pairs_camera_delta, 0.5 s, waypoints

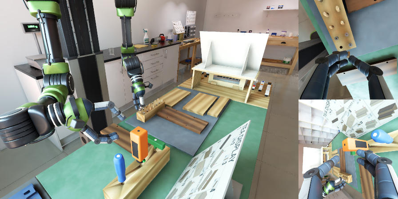R -97 81 470, 82 36 44, -38 92 -4, 41, tips 0 -30 145, 12 28 147, -12 28 147. L -54 45 857, 1 88 47, 46 41 -79, 0, tips 0 9 144, 12 -9 146, -12 -7 145. Base. Camera 534, -1 -89 -46

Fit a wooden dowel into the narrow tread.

R: position x=+0 y=+1 z=+0 rotation rx=-0.2 ry=+0.1 rz=+0.1 grip=+1 thumb thumb_x=+0 thumb_y=+0 thumb_z=+0 index index_x=+0 index_y=+0 index_z=+0 middle middle_x=+0 middle_y=+0 middle_z=+0 | L: position x=+20 y=+64 z=-102 rotation rx=-0.7 ry=+0.1 rz=+0.1 grip=-1 thumb thumb_x=+0 thumb_y=-1 thumb_z=+0 index index_x=+0 index_y=+4 index_z=-1 middle middle_x=+0 middle_y=+0 middle_z=+0 | base forward=+0 left=+1 turn_left=+0.0
